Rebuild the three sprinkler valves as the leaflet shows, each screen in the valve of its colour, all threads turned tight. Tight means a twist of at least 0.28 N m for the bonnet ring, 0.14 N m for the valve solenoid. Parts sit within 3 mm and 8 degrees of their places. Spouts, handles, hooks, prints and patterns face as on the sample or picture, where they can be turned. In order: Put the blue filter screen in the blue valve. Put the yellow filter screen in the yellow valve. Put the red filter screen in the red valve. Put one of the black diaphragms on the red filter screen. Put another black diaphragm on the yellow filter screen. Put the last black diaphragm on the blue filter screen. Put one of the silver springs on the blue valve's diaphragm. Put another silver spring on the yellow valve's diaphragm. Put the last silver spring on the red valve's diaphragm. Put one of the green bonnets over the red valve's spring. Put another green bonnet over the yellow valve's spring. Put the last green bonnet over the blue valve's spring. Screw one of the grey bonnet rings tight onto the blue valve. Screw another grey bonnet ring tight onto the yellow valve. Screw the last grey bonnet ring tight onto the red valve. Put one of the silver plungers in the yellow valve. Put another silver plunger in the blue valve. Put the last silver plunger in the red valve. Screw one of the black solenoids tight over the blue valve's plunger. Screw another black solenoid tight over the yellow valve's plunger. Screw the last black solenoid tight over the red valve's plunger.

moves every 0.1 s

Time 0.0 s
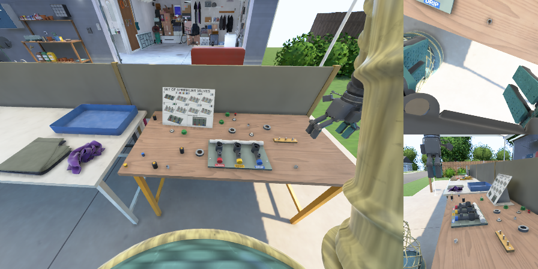C541 R623588353500600500600500501112e539465298 E500541

hold
R494501501
R485504502
R474507504
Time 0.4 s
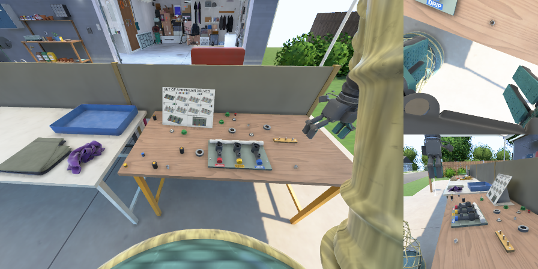C541 R619590354500600500600500501112e537465298 E500541

R464509507499500500460e472505500
R456511508499500500460e476501494
R450513509500500500460e484496486
R448514509501500500466e495491480
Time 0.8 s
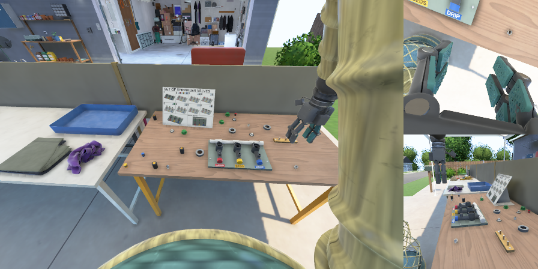C541 R599595358501600500600499501059e527466295 E500541

R447514509e500490481
R447513510e502492484
R447513510e500495489
R447514510e499497492
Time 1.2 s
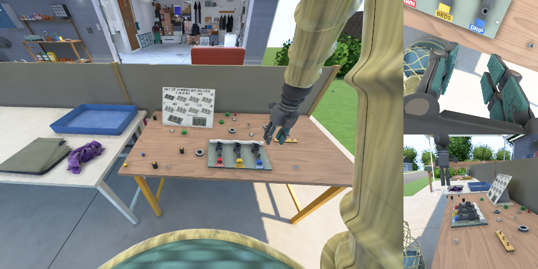C541 R576601362501600500600499501045e525463288 E500541

R447514509e502497495
R447514510e508497497
R447513510e507498500
R447514510e507500503
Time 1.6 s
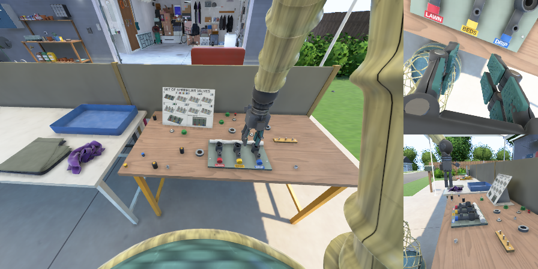C541 R552608366501600500600499501045e525462287 E500541

R446514510e507502506
R447514510e505503509
R447513511e506504513
R447514510e502506514
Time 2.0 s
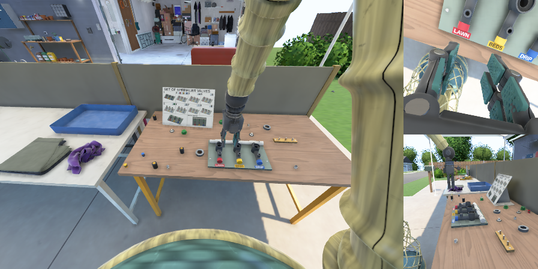C541 R529614370501600500600499501045e525464291 E500541

R447514510e501508516
R446514510e500510518
R447514511e498512519
R447514510e499513522
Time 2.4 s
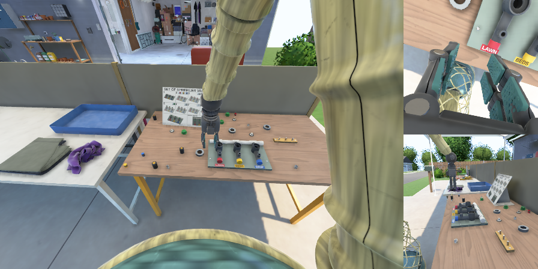C541 R506620374501600500600499501045e523469298 E500541

R447514510e501514524
R447514511e496516523
R447515511e493519523
R447514510e496520526
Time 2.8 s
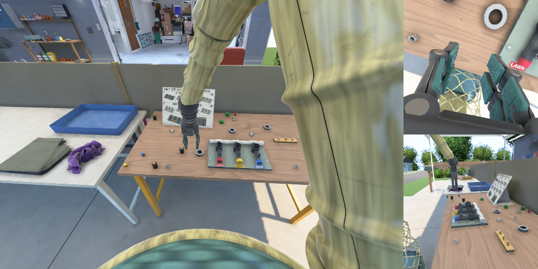C541 R485626377501600499600499501045e520476308 E500541

R447514510e498522528
R448514510e495524527
R447515510e491526526
R446514510e492529527
